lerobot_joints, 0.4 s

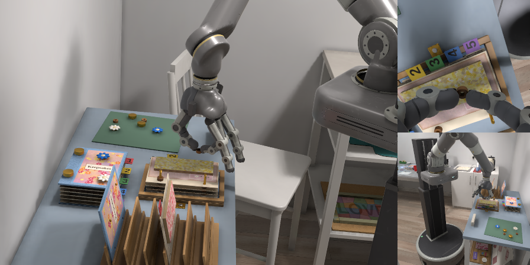R joints 10 51 56 125 -80 51 -111, 397 260 94, -1 0 -100, -99 -15 1, 8, tips 0 -18 158, 30 100 174, 0 13 160, -30 100 174. Torso joints 830. Base. Camera -428 1441 866, 51 -73 -45, -79 -60 7
{"j1.pos": 10.5, "j2.pos": 50.8, "j3.pos": 55.8, "j4.pos": 125.0, "j5.pos": -80.1, "j6.pos": 51.3, "j7.pos": -110.6, "grip.pos": 5, "thumb_x.pos": 0.0, "thumb_y.pos": -18.2, "thumb_z.pos": 157.8, "index_x.pos": 30.3, "index_y.pos": 100.4, "index_z.pos": 173.5, "middle_x.pos": 0.0, "middle_y.pos": 12.8, "middle_z.pos": 160.2, "ring_x.pos": -30.3, "ring_y.pos": 100.2, "ring_z.pos": 173.7, "t1.pos": 830.4, "forward.pos": 0.0, "left.pos": 0.0, "turn_left.pos": 0.0}

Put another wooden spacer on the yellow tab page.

{"j1.pos": 1.9, "j2.pos": 49.8, "j3.pos": 58.2, "j4.pos": 127.1, "j5.pos": -80.8, "j6.pos": 52.1, "j7.pos": -108.4, "grip.pos": 0, "thumb_x.pos": 0.0, "thumb_y.pos": -15.7, "thumb_z.pos": 156.0, "index_x.pos": 30.3, "index_y.pos": 100.9, "index_z.pos": 173.4, "middle_x.pos": 0.0, "middle_y.pos": 8.7, "middle_z.pos": 158.1, "ring_x.pos": -30.3, "ring_y.pos": 100.6, "ring_z.pos": 173.2, "t1.pos": 830.4, "forward.pos": 0.1, "left.pos": 0.0, "turn_left.pos": 0.0}
